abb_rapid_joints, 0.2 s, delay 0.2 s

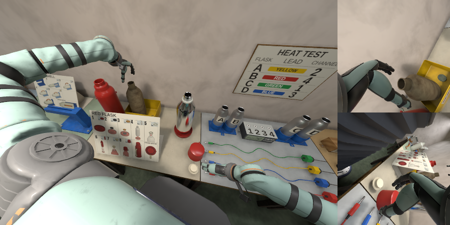R joints 42 52 -78 119 56 -40 -17, 314 -70 135, 35 7 -93, -20 98 0, 59, tips 13 3 104, 17 75 105, 3 75 105. L joints 52 98 -51 99 95 -64 41, 484 500 405, -1 17 -99, -100 -5 0, 78, tips 13 6 104, 17 -85 105, 4 -85 105. Torso joints 353. Base. Head 27 47. Camera 80 37 742, 59 31 -75, 45 -89 -1
T_ROB_R: MoveAbsJ [41.7,52.4,-77.8,119.5,56.4,-40.0,-17.1], vmax, fine, tool0;
T_ROB_R: g_MoveTo 59.5;
T_ROB_R: Set_thumb [12.6,3.3,104.5];
T_ROB_R: Set_index [17.4,75.3,105.5];
T_ROB_R: Set_middle [2.9,75.4,105.0];
T_ROB_L: MoveAbsJ [52.4,98.0,-51.1,98.7,95.0,-64.0,41.0], vmax, fine, tool0;
T_ROB_L: g_MoveTo 77.9;
T_ROB_L: Set_thumb [13.0,5.9,104.3];
T_ROB_L: Set_index [17.5,-84.6,105.3];
T_ROB_L: Set_middle [3.8,-84.7,105.2];
Set_torso [352.9];
Set_base [0.0,0.0,0.0];
Set_head [26.7,46.9];

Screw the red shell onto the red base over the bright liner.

T_ROB_R: MoveAbsJ [51.6,43.8,-87.8,111.3,67.3,-32.3,-37.6], vmax, fine, tool0;
T_ROB_R: g_MoveTo 59.9;
T_ROB_R: Set_thumb [12.7,2.9,104.5];
T_ROB_R: Set_index [17.4,75.5,105.4];
T_ROB_R: Set_middle [3.0,75.5,105.0];
T_ROB_L: MoveAbsJ [50.2,100.3,-52.2,91.4,94.6,-64.6,50.5], vmax, fine, tool0;
T_ROB_L: g_MoveTo 78.5;
T_ROB_L: Set_thumb [13.2,5.9,104.3];
T_ROB_L: Set_index [17.4,-84.6,105.4];
T_ROB_L: Set_middle [3.8,-84.9,105.2];
